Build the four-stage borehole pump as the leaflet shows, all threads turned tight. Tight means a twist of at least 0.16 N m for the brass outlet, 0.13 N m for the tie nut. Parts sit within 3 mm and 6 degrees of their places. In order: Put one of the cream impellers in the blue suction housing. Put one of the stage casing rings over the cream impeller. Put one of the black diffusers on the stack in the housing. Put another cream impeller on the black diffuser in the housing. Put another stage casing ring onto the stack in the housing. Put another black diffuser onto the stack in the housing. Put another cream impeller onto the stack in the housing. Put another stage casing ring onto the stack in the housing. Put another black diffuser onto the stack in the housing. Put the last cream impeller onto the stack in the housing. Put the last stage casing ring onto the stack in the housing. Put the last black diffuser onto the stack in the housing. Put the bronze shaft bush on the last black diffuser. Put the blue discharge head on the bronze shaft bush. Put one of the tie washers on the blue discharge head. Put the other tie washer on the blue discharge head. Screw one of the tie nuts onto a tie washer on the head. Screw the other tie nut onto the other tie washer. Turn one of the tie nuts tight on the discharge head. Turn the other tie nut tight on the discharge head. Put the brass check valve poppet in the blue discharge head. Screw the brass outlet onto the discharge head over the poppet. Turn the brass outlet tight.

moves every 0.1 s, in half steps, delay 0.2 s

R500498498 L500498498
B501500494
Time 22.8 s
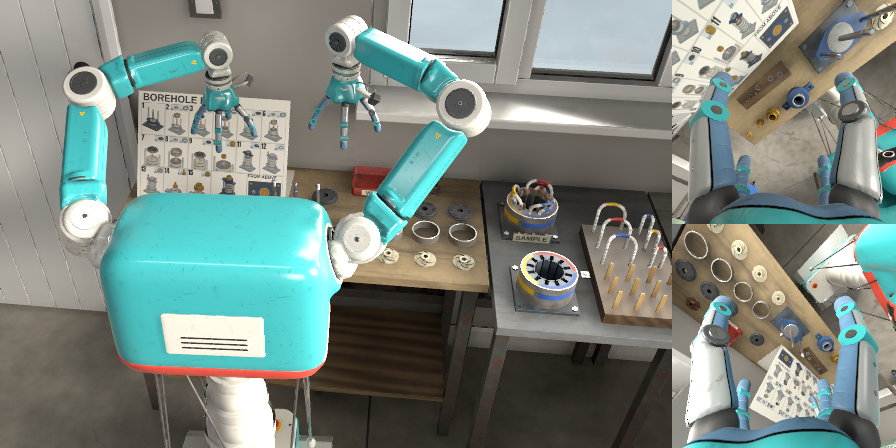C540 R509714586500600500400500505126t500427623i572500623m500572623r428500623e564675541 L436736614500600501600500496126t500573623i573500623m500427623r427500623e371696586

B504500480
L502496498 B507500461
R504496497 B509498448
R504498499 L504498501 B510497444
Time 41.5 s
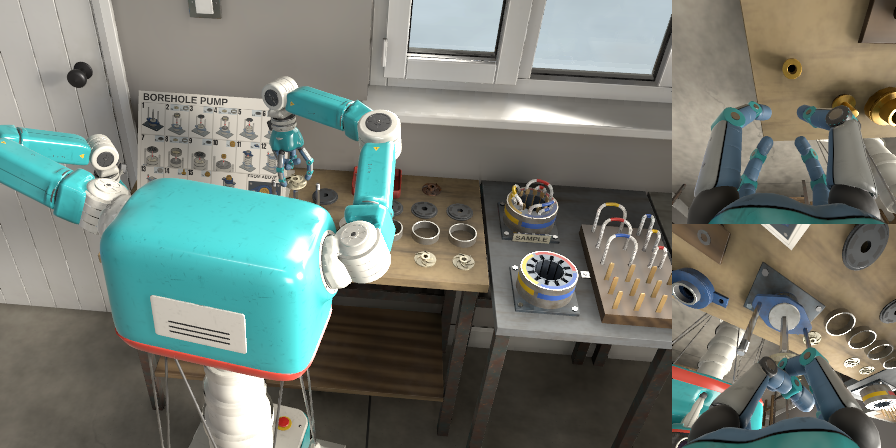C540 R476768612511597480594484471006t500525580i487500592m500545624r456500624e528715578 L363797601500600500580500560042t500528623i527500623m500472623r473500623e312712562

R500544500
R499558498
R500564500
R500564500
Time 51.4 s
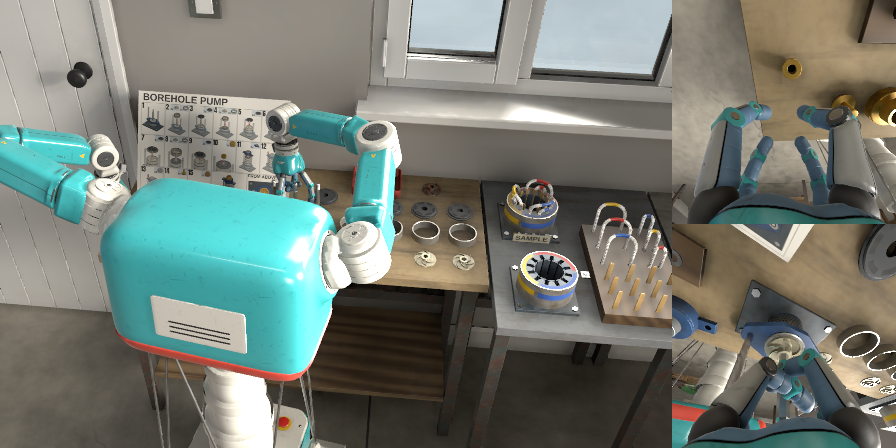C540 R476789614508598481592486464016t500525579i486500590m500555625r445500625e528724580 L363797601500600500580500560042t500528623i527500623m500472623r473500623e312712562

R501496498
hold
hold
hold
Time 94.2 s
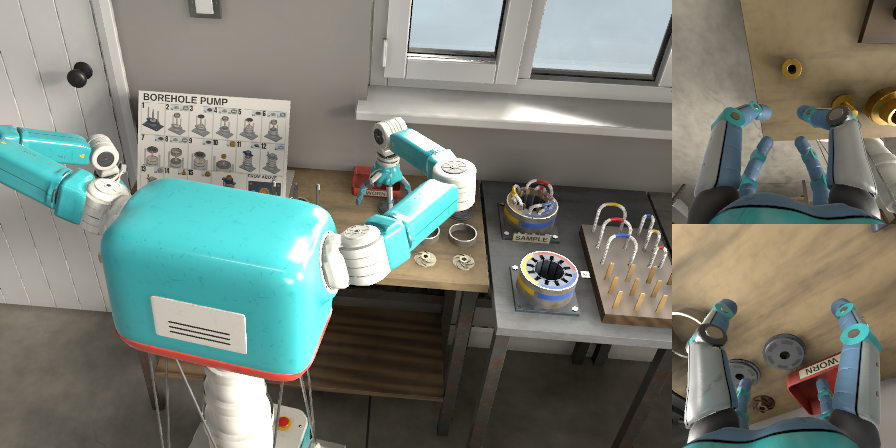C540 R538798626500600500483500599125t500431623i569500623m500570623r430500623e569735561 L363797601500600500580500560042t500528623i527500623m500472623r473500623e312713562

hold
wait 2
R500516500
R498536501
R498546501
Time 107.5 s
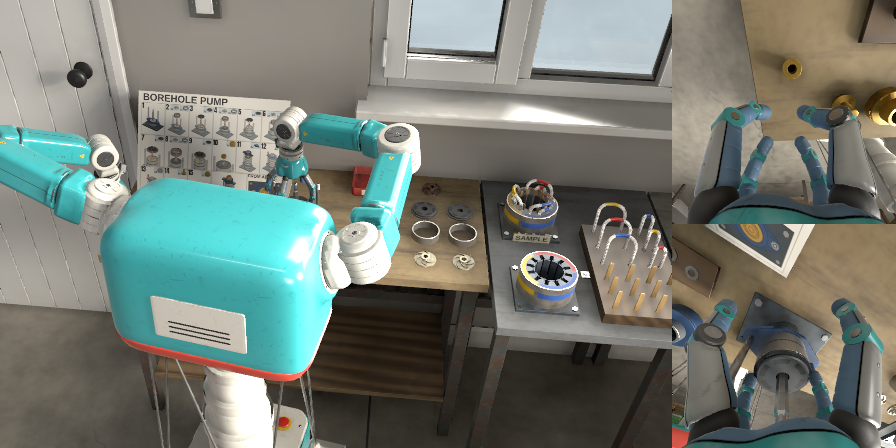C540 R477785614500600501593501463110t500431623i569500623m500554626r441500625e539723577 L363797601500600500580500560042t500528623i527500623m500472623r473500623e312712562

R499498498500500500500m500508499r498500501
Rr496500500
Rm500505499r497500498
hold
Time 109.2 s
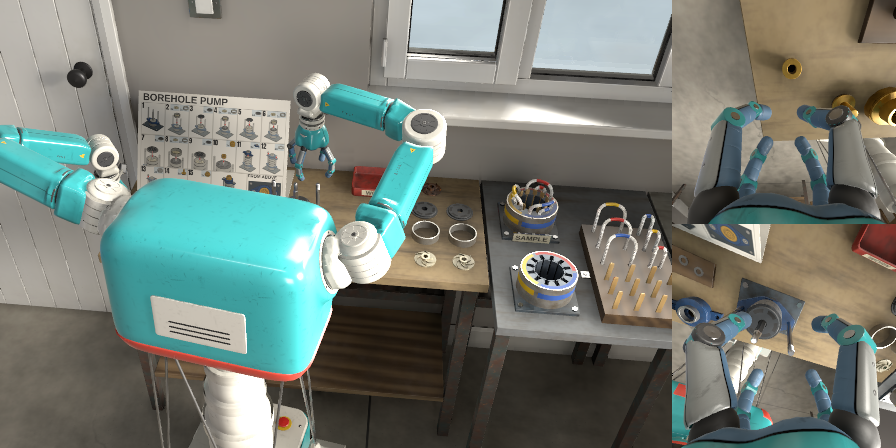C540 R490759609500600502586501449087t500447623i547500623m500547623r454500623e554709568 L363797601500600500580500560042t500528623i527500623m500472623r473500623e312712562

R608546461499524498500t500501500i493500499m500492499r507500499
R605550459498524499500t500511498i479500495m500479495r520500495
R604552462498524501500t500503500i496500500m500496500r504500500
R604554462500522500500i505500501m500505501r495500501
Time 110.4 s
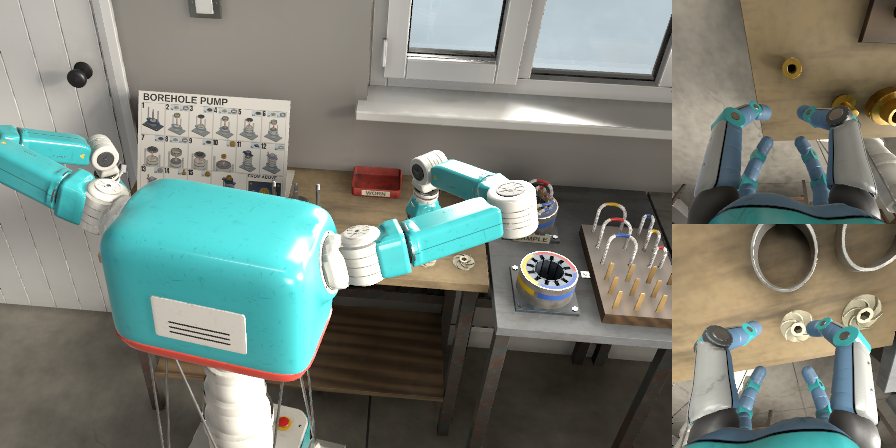C540 R560796584499600500542501409067t500460623i540500623m500540623r460500623e592721522 L363797601500600500580500560042t500528623i527500623m500472623r473500623e312713562

R498498501
hold
hold
hold
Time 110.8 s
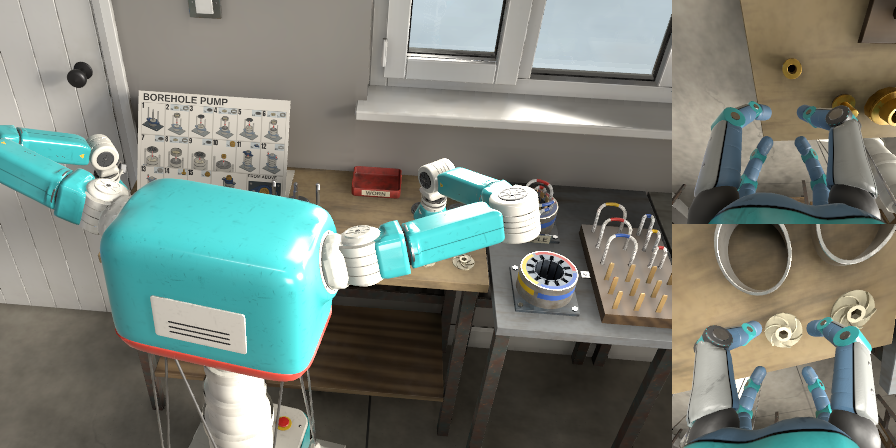C540 R563799583500600500537500407067t500460623i541500623m500540623r460500623e593722520 L363797601500600500580500560042t500528623i527500623m500472623r473500623e312713562

hold
R500516500
R500536500
R502544499
R502540499501500502500
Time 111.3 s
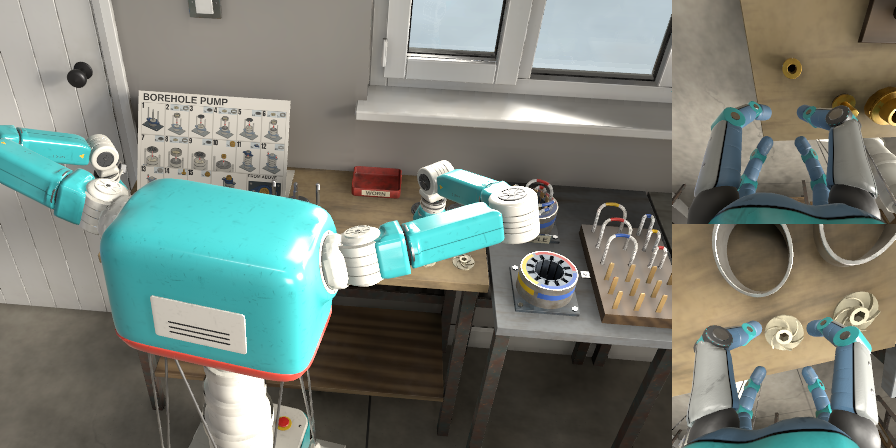C540 R563802583500600500538500407067t500460623i541500623m500540623r460500623e592722521 L363797601500600500580500560042t500528623i527500623m500472623r473500623e312713562

R499532498
R499522498
R499510498
hold
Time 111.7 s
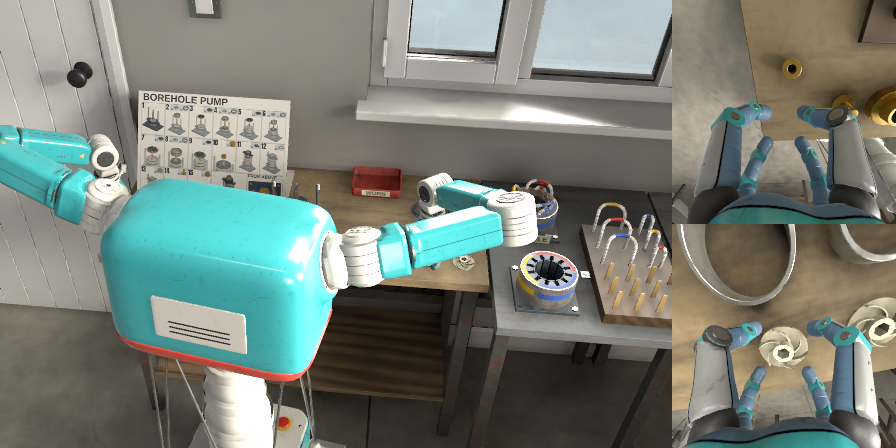C540 R563810583499600500538500407067t500460623i541500623m500540623r460500623e593727523 L363797601500600500580500560042t500528623i527500623m500472623r473500623e312713562

hold
Rt500505500i495500500m500495501r505500500
hold
Rt500505500
R500502500t500505500i495500500m500495500r505500500
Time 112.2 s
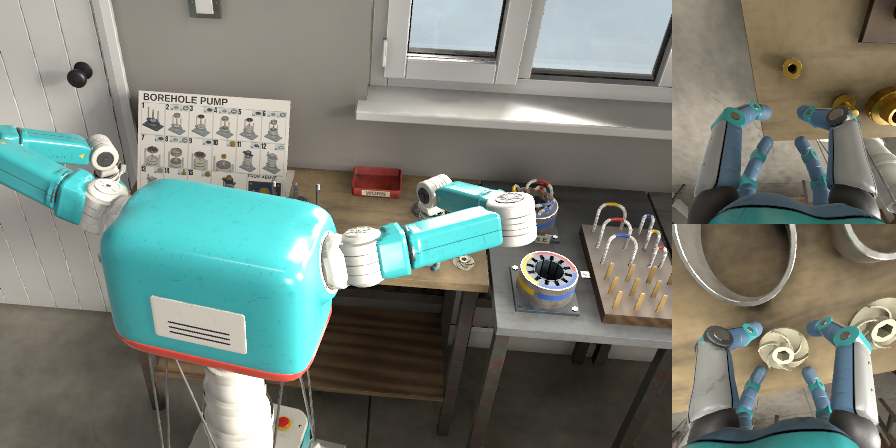C540 R563811583500600500538500407065t500462623i539500623m500540623r461500623e592727523 L363797601500600500580500560042t500528623i527500623m500472623r473500623e312713562

Rt500505500i495500500r505500500
Rm500495500r505500500
Ri496500500r503500500
Ri500500501r501500500
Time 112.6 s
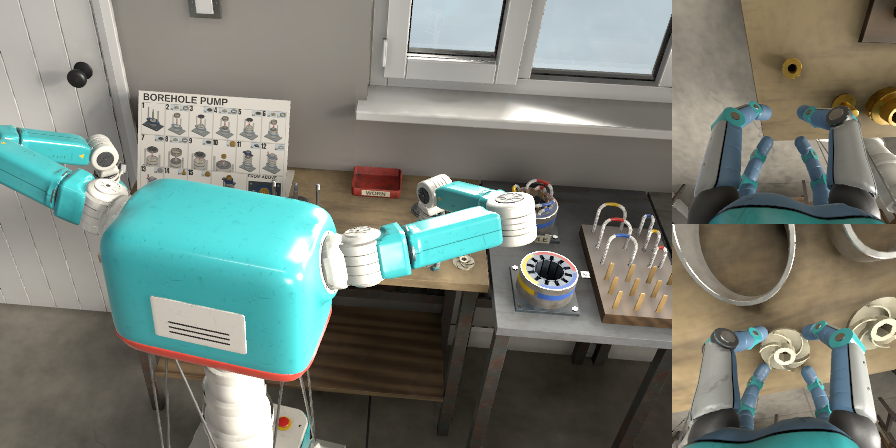C540 R563811583500600499538500407058t500467623i534500623m500539623r466500623e592727523 L363797601500600500580500560042t500528623i527500623m500472623r473500623e312713562

Rm500495500
Rt500506498i492500498m500493499r508500498
Rt500516494i478500492m500479494r523500492
Rt500523490i467500485m500469488r534500484
R496484499500498500500t500520492i470500487m500473490r530500486
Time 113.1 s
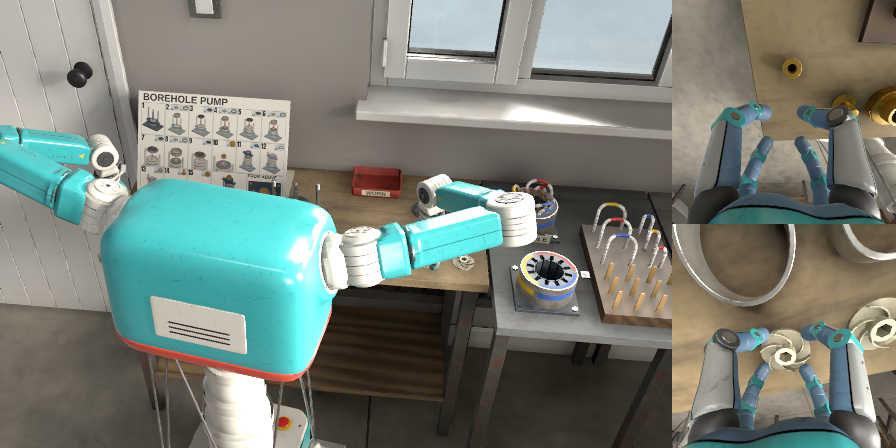C540 R563811583500600500538500407052t500470623i533500623m500535623r468500623e592727523 L363797601500600500580500560042t500528623i527500623m500472623r473500623e312713562

R492450500500496500500t500517493i474500490m500477492r526500489
R475420507502494499500t500514495i478500492m500481494r522500491
R443408513502488499500t500512495i480500493m500484495r520500492
R420410519500486500500t500511496i482499494m500486496r518499493
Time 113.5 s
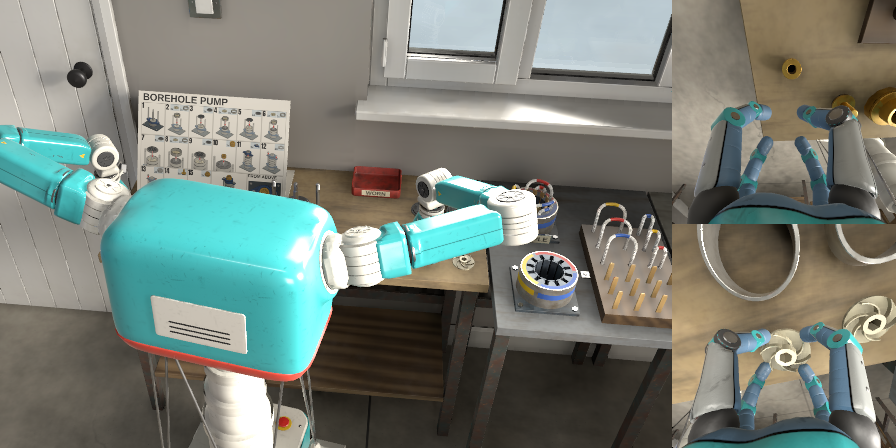C540 R562804583500600500539500408049t500471622i531500622m500533622r470500623e592725523 L363797601500600500580500560042t500528623i527500623m500472623r473500623e312713562

R409416522498486501500i483499494m500487496r517499494e477470554
R405422524498486501500t500510497i484499495m500487497r517499495
R403426524500486500500i484499495r516499495
R401430525500488500500i484499495r517499494
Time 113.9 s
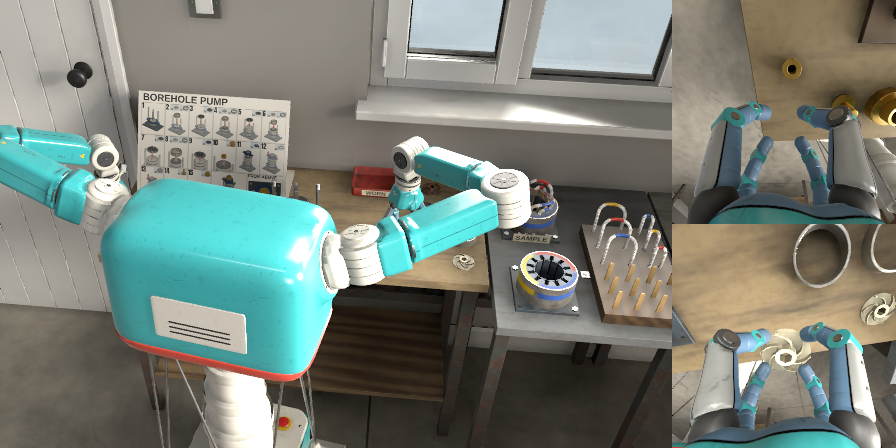C540 R545785588500600500549500413049t500471622i532500623m500534622r469500623e589719530 L363797601500600500580500560042t500528623i527500623m500472623r473500623e312713562

R397434526500488500500
R395438526501486502500i484499495m500487497r516499494
R393440527501486502500i485499495m500488497r516499495e434472571
R393444527500486500500t500509497i485499495r516499495e424468570
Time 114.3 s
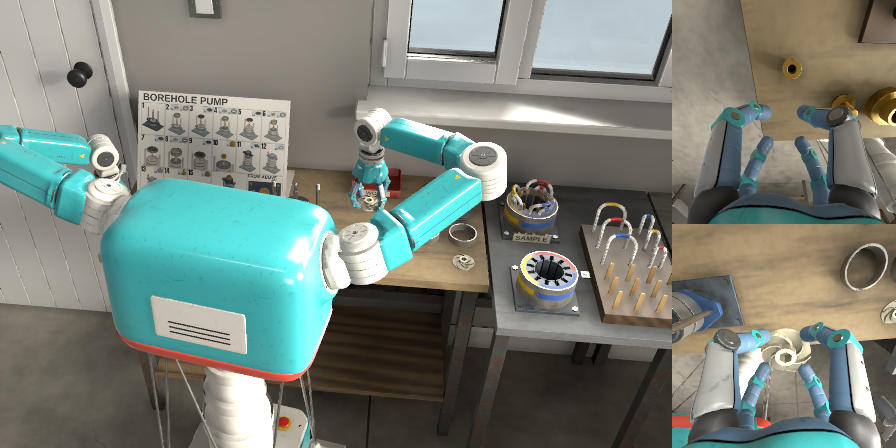C540 R522771594500600500557500418050t500471623i532500623m500534622r469500623e580714545 L363797601500600500580500560042t500528623i527500623m500472623r473500623e312713562

R390450530500486500500i485499496r516499495e415472568
R388462530500484500500i484499495r516499495
R386474529500482500500i484498495r516498495
R405498523500484500500i484498495r516498495
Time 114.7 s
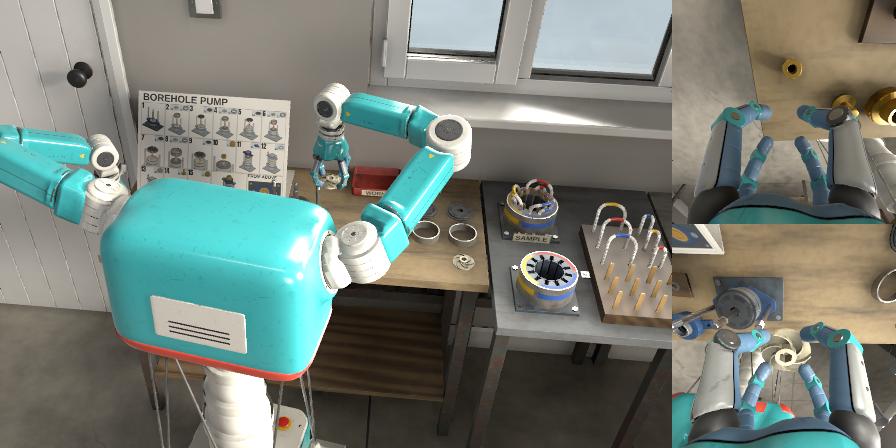C540 R498759600500600500566500425050t500471623i532500623m500534622r469500623e563708561 L363797601500600500580500560042t500528623i527500623m500472623r473500623e312712562

R438526515501488502500i484498495r516498495
R471534508502492501500i484498495r516498495
R490518503i484498495r516498495
Ri484498495r516498495
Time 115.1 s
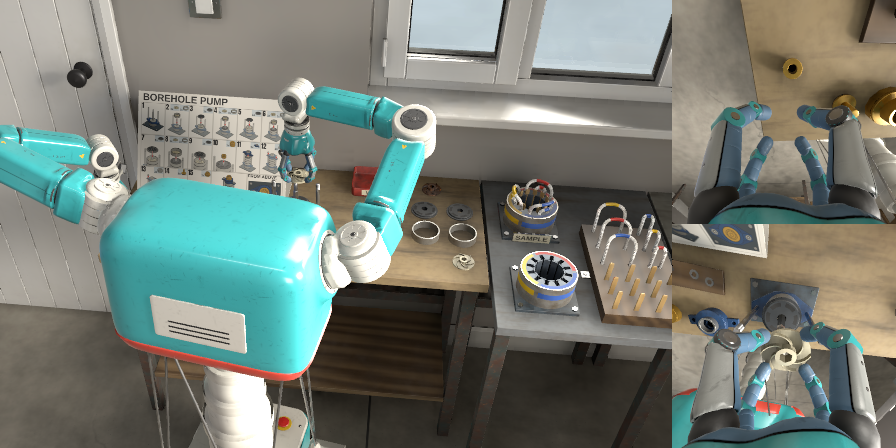C540 R481762604500600500574500432050t500471623i532500623m500534622r469500623e546708571 L363797601500600500580500560042t500528623i527500623m500472623r473500623e312712562

Ri484498495r516498495
Ri484498495r516498495
Ri484498495r516498495
Ri484498495r516498495
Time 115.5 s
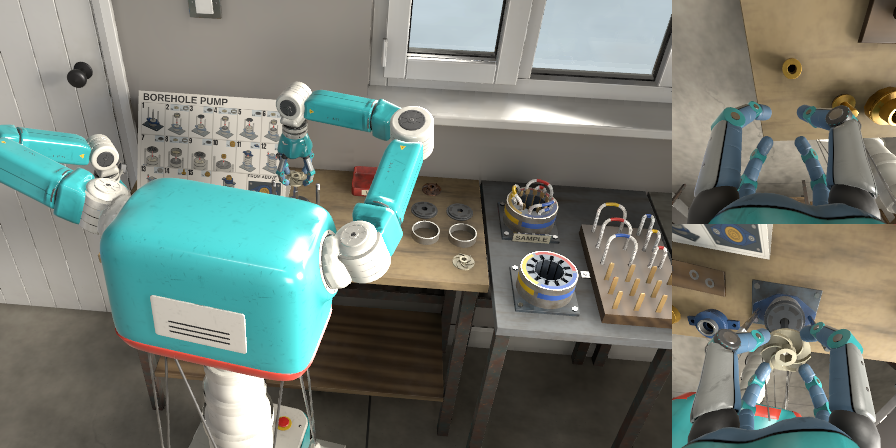C540 R480763605500600501574501433050t500471623i532500623m500534622r469500623e545709572 L363797601500600500580500560042t500528623i527500623m500472623r473500623e312712562

Ri484498495r516498495
Ri484498495r516498495
Ri484497495r516497495
Ri484497495r516497495
R498502501500502500500i484497495r516497495
R497510503500506500500i484497495r516497495
R497518503500506500500i484497495r516497495
R498520501i484497495r516497495
R498524499i484497495r516497495
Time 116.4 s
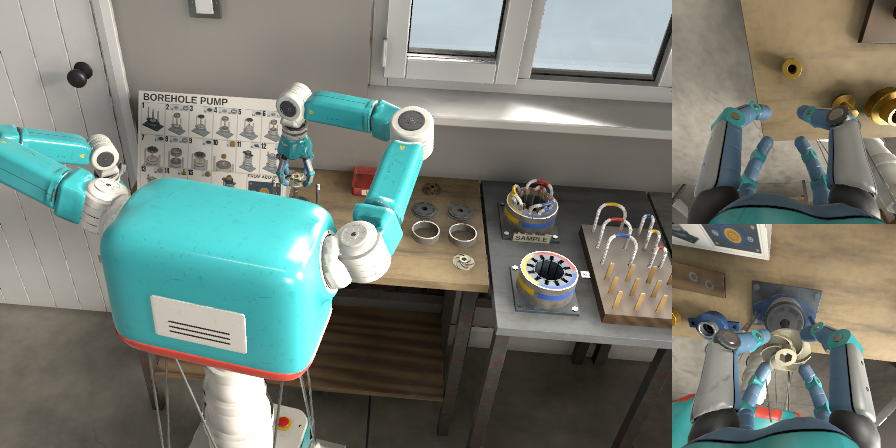C540 R480764605500600501573501432050t500471623i532500623m500534622r469500623e544710572 L363797601500600500580500560042t500528623i527500623m500472623r473500623e312712562

R498526499i484497495r516497495
R500542500i484497495r516497495
R500566500i484497495r516497495
R499564498i484497495r516497495
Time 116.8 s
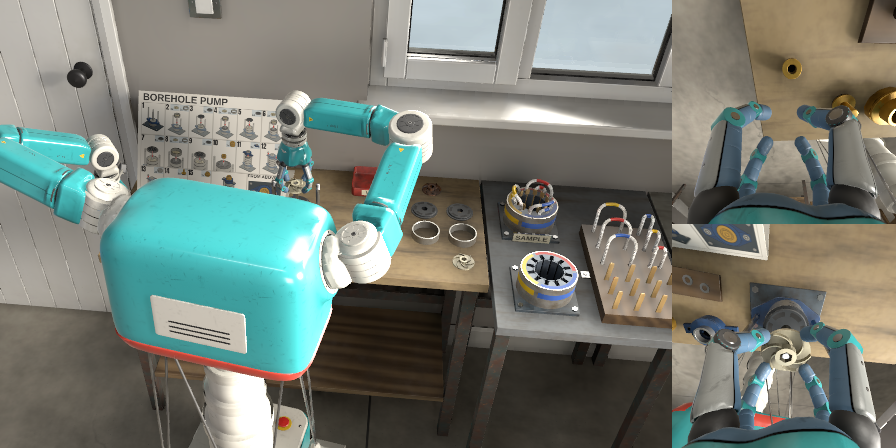C540 R479770606500600501572501430050t500471623i532500623m500534622r469500623e544713573 L363797601500600500580500560042t500528623i527500623m500472623r473500623e312712562

R499536498i484497495r516497495
R499512498i484497495r516497495
Ri484497495r516497495
Ri484497495m501489497r516497495
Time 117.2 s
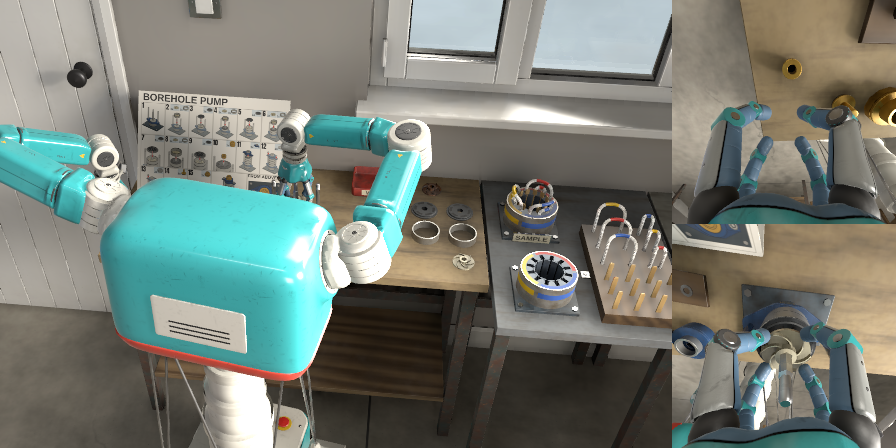C540 R479782606500600500572500431050t500471623i532500623m500534622r469500623e544719574 L363797601500600500580500560042t500528623i527500623m500472623r473500623e312712562

Ri484497495r516497495
Ri485497495r516497495
Rt500510497i484497495r516497495
Ri484497495r516497495
Ri484497495r516497495
Ri485497495m501489497r516497495
Rt500505499i492498498m500494499r508498498
Rt500500499i499500500m500499500r501500500
Rt500499500i501500500m500501500r499500500
R499496498t500497500i503500500m500503500r497500500
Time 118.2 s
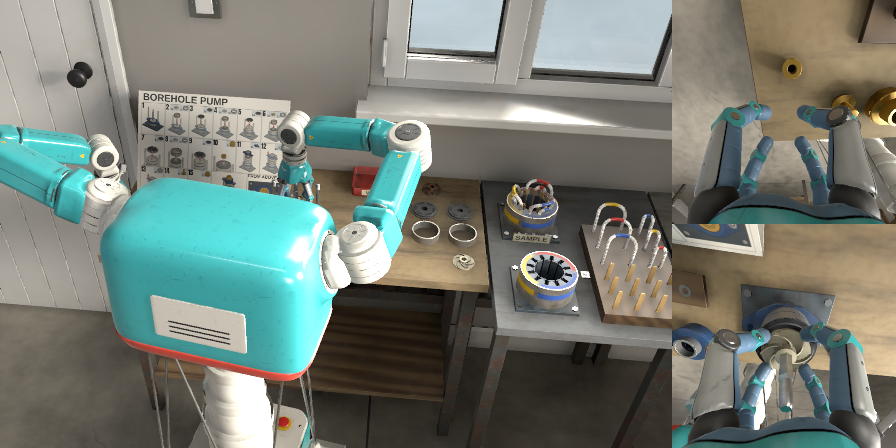C540 R479783606500600501572501431050t500471623i532500623m500534623r469500623e545720575 L363797601500600500580500560042t500528623i527500623m500472623r473500623e312712562

R499476498t500497500i504500500m500504500r496500500
R500442500t500491500i508500500m500508500r492500500
R506410498t500483500i515500500m500516500r485500500
R516388498500502500500i513500500m500512500r486500500
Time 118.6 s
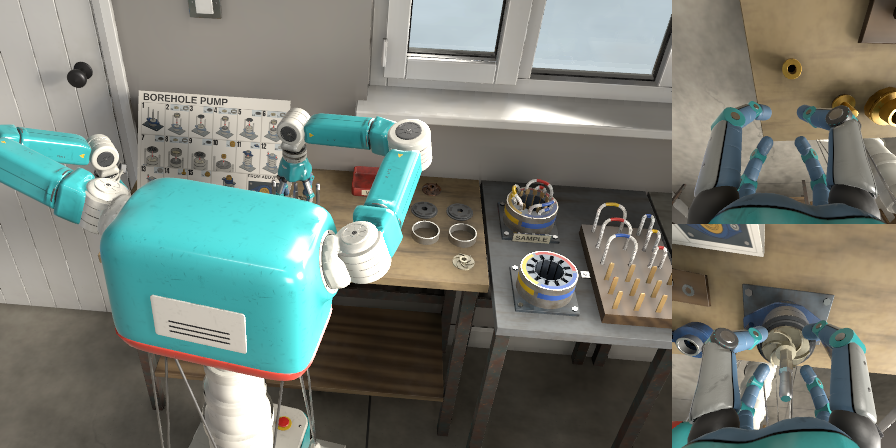C540 R479779606500600501572501431057t500467623i536500623m500538623r465500623e545719574 L363797601500600500580500560042t500528623i527500623m500472623r473500623e312712562

R545404498t500490500m500507500
R589450499500504500500
R620496499e586500450
R626524499498504501500
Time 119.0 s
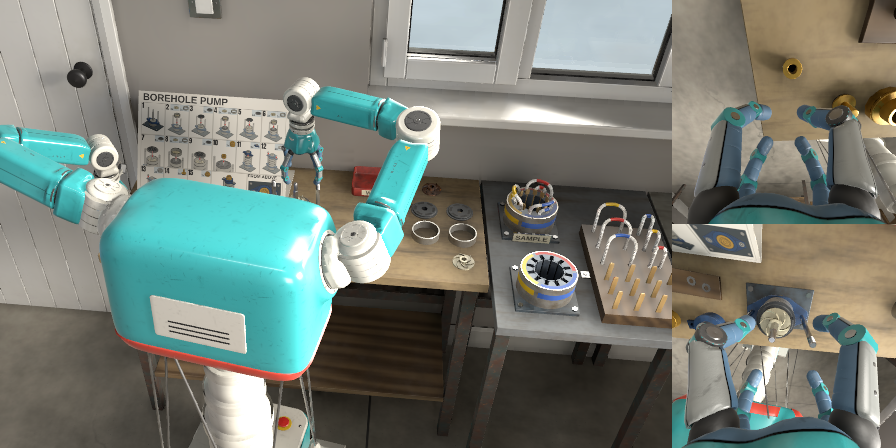C540 R484761606500600501571501430084t500452623i548500623m500550623r452500623e548709570 L363797601500600500580500560042t500528623i527500623m500472623r473500623e312712562

R622536498
R620544499499504498500
R620550499
R616554500500504500500
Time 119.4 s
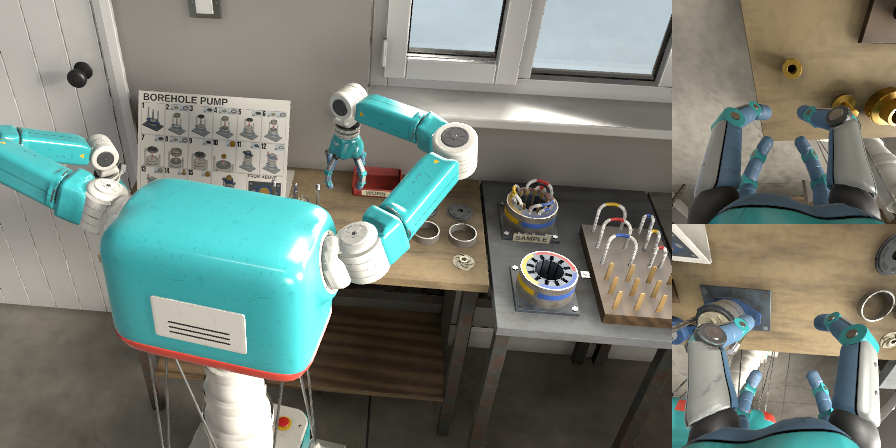C540 R514765606499600500569500428086t500451623i549500623m500550623r451500623e567711559 L363797601500600500580500560042t500528623i527500623m500472623r473500623e312713562

R614556500
R614560500502504499500e539522452
R612562501
R610564500499504498500
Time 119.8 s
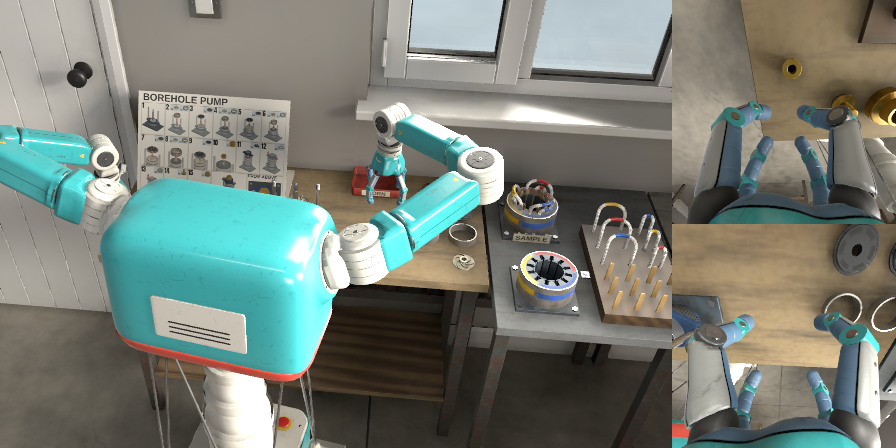C540 R540778606499600499567500426086t500451623i549500623m500550623r451500623e579718548 L363797601500600500580500560042t500528623i527500623m500472623r473500623e312713562

R595562499499504498500
R574554499
R546534500502502499500
R518512499
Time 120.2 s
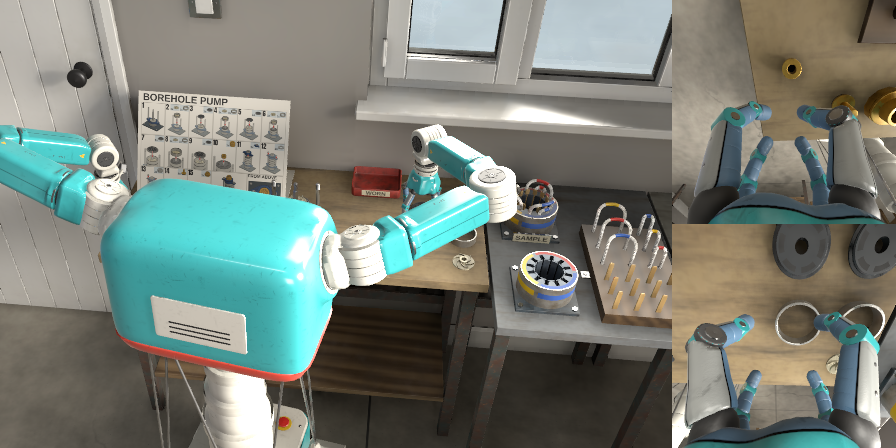C540 R562792606500600499565500424086t500451623i549500623m500550623r451500623e585724540 L363797601500600500580500560042t500528623i527500623m500472623r473500623e312713562

hold
hold
hold
hold
hold
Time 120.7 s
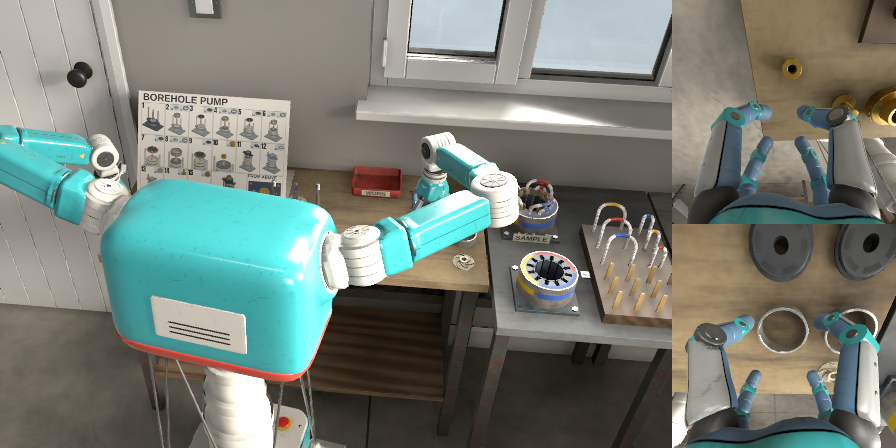C540 R566796606500600500564500424086t500451623i549500623m500550623r451500623e586726538 L363797601500600500580500560042t500528623i527500623m500472623r473500623e312713562

hold
R498518499
R498538501
R500546500
R499542498
R499532498
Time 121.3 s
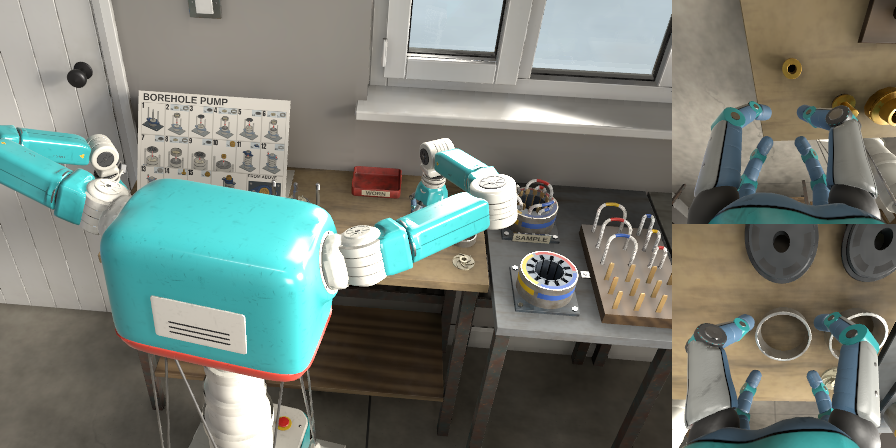C540 R566801606500600500565500424086t500451623i549500623m500550623r451500623e586728539 L363797601500600500580500560042t500528623i527500623m500472623r473500623e312713562

R499522498
R500510500
hold
hold
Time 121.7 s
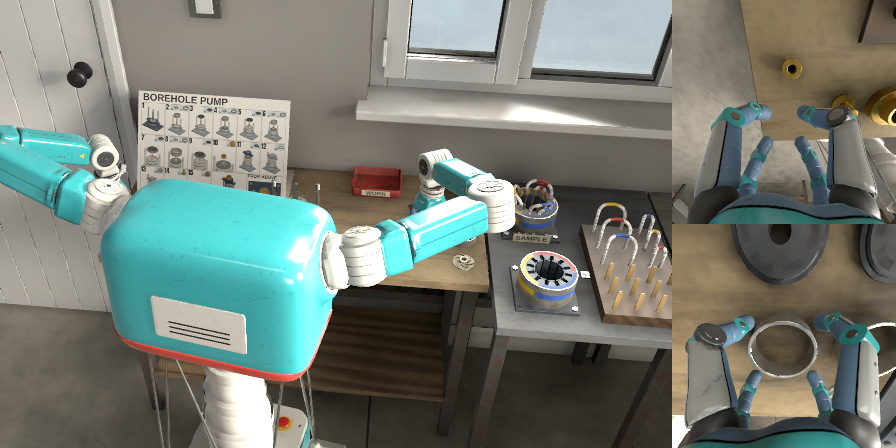C540 R566808606500600500565500424086t500451623i549500623m500550623r451500623e586732540 L363797601500600500580500560042t500528623i527500623m500472623r473500623e312713562

hold
Rt500509500i491500500m500491500r508500500
Rt500512500i488500500m500488500r512500500
Rt500501500i498500500m500498500r502500500
Rt500507499i489500499m500489499r511500499
Rt500517496i475500493m500474493r526500493
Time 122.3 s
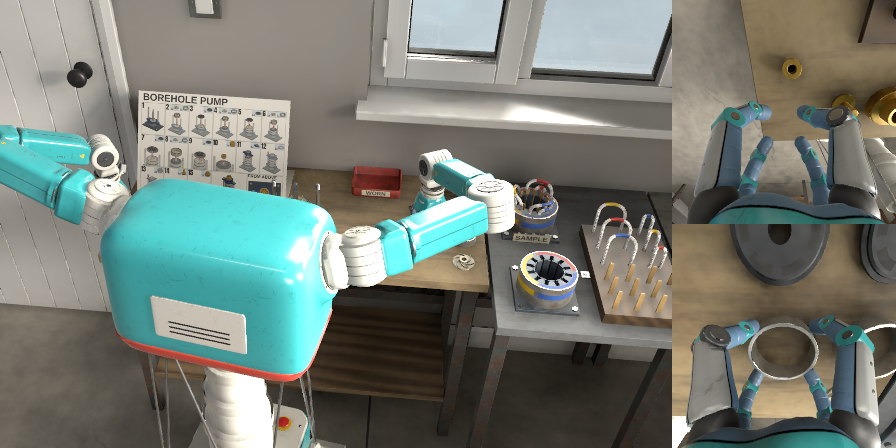C540 R566808606500600500565500424071t500458623i542500623m500543623r457500623e586732540 L363797601500600500580500560042t500528623i527500623m500472623r473500623e312713562

Rt500529491i460500485m500460485r540500485
Rt500528491i461500484m500461484r539500484
hold
R496478499
R491446498
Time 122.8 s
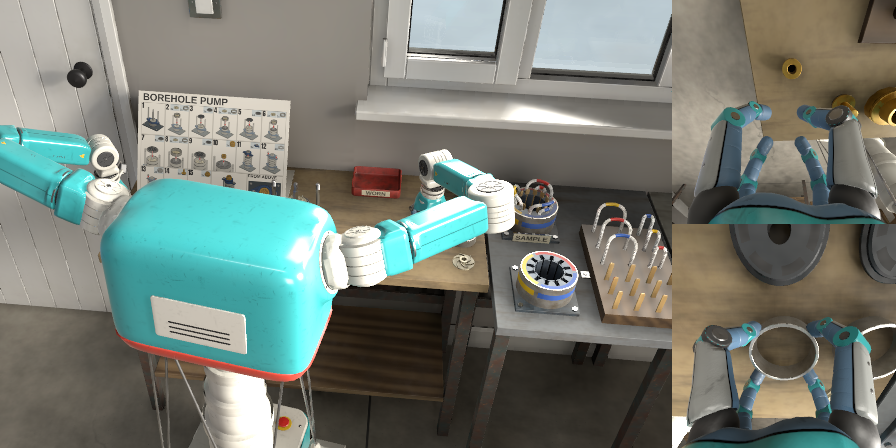C540 R566808606500600500565500424067t500460623i540500623m500540623r460500623e586733540 L363797601500600500580500560042t500528623i527500623m500472623r473500623e312713562

R470418498
R441406497
R417408500e484458519
R404416499e477458529
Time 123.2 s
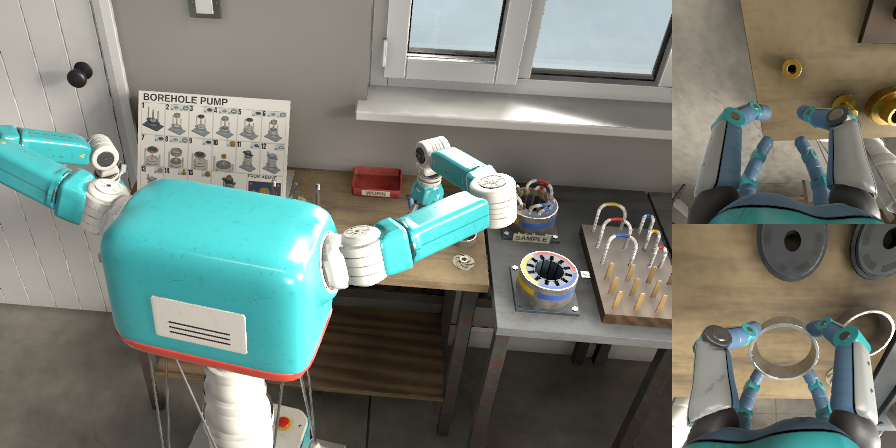C540 R561796606500600500564500424067t500460623i540500623m500540623r460500623e586728539 L363797601500600500580500560042t500528623i527500623m500472623r473500623e312713562

R400422498
R398428496498502501500
R396430497
R393434496
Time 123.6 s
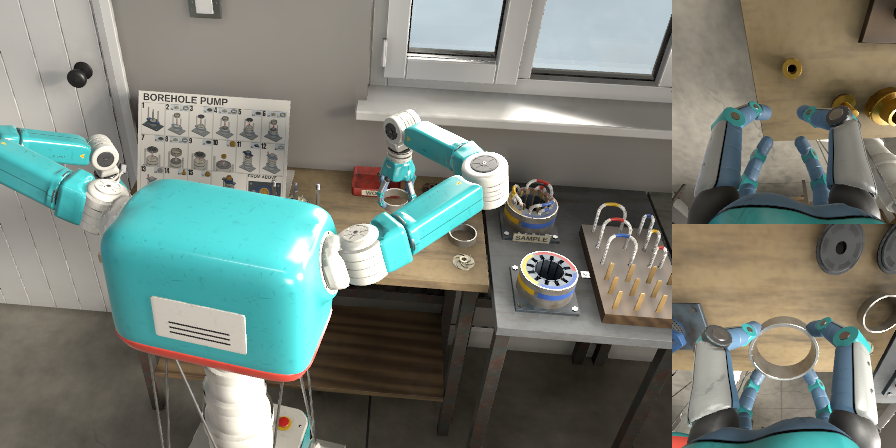C540 R541779606500600500564500423067t500460623i540500623m500540623r460500623e581719545 L363797601500600500580500560042t500528623i527500623m500472623r473500623e312713562

R391436496
R389440497
R385446498
R384452498e424466549
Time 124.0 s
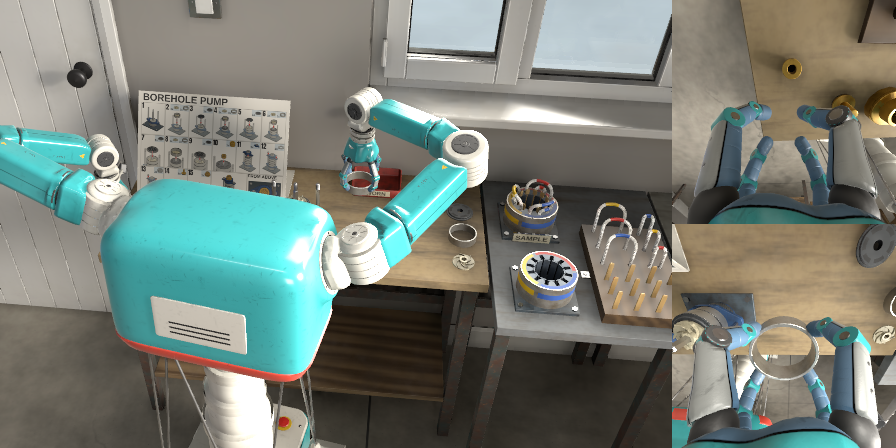C540 R520767606500600500564500423067t500460623i540500623m500540623r460500623e572713555 L363797601500600500580500560042t500528623i527500623m500472623r473500623e312713562

R382464499
R381480497
R404520497
R444570499500502500500
